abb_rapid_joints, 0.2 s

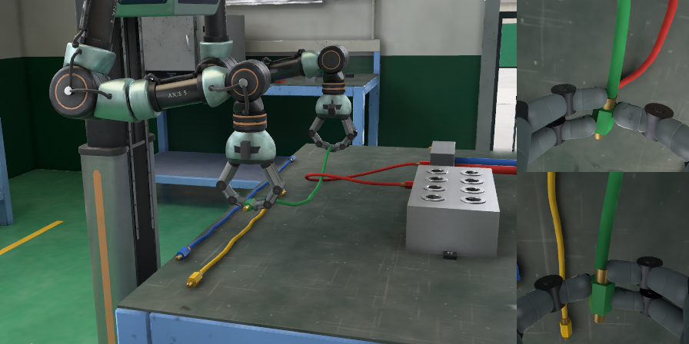R joints -18 13 118 13 -100 2, 320 -284 913, 0 0 -100, 100 7 0, 8, tips 0 -15 130, 12 9 129, -12 12 130. L joints -8 3 110 3 -102 5, 372 250 912, 0 0 -100, -100 -7 0, 8, tips 0 16 130, 12 -5 132, -12 -12 130. Torso joints 880. Base. Camera 660 -1318 1256, -29 92 -24, 96 29 -2
T_ROB_R: MoveAbsJ [-17.6,13.3,118.1,12.7,-99.8,2.2], vmax, fine, tool0;
T_ROB_R: g_MoveTo 8.4;
T_ROB_R: Set_thumb [0.0,-15.2,129.9];
T_ROB_R: Set_index [11.5,8.9,129.4];
T_ROB_R: Set_middle [-11.5,11.8,130.0];
T_ROB_L: MoveAbsJ [-7.8,3.2,110.3,3.4,-102.5,5.2], vmax, fine, tool0;
T_ROB_L: g_MoveTo 7.7;
T_ROB_L: Set_thumb [0.0,16.3,129.6];
T_ROB_L: Set_index [11.5,-4.8,132.4];
T_ROB_L: Set_middle [-11.5,-12.2,129.7];
Set_torso [879.8];
Set_base [0.0,0.0,0.0];

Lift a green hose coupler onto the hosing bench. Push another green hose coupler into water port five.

T_ROB_R: MoveAbsJ [-17.4,12.7,118.1,12.0,-100.1,1.9], vmax, fine, tool0;
T_ROB_R: g_MoveTo 0.0;
T_ROB_R: Set_thumb [0.0,-3.1,122.4];
T_ROB_R: Set_index [11.5,1.1,125.5];
T_ROB_R: Set_middle [-11.5,0.9,125.0];
T_ROB_L: MoveAbsJ [-7.7,3.8,110.1,4.1,-102.3,5.4], vmax, fine, tool0;
T_ROB_L: g_MoveTo 0.0;
T_ROB_L: Set_thumb [0.0,7.8,125.6];
T_ROB_L: Set_index [11.5,4.8,126.9];
T_ROB_L: Set_middle [-11.5,-8.3,128.5];
Set_base [0.0,6.8,2.8];
